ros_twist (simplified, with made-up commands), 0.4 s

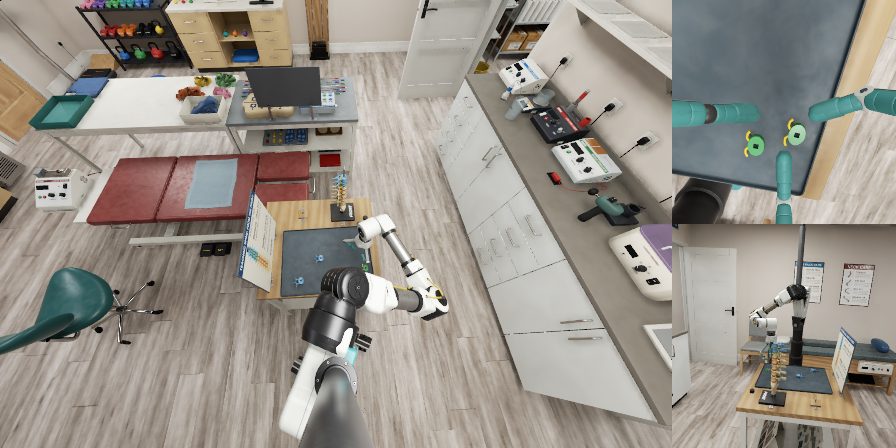R 31 -526 904, 4 -3 -100, -99 -12 -4, 46, tips 0 -30 168, 26 15 167, -25 15 167. Base. Head -69 61. Camera -9 -72 2030, 17 -44 -88, -94 -35 0

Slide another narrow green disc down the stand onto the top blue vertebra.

twist: {linear: {x: -0.102, y: 0.081, z: -0.130}, angular: {x: 0.04, y: 0.07, z: 0.46}}
gripper: {position: 0.046}
thumb: {thumb_x: 0.000, thumb_y: 0.000, thumb_z: 0.000}
index: {index_x: 0.000, index_y: 0.000, index_z: 0.000}
middle: {middle_x: 0.000, middle_y: 0.000, middle_z: 0.000}
cmd_vel: {linear: {x: 0.000, y: 0.000}, angular: {z: 0.000}}
head: {pan: 0.00, tilt: 0.00}
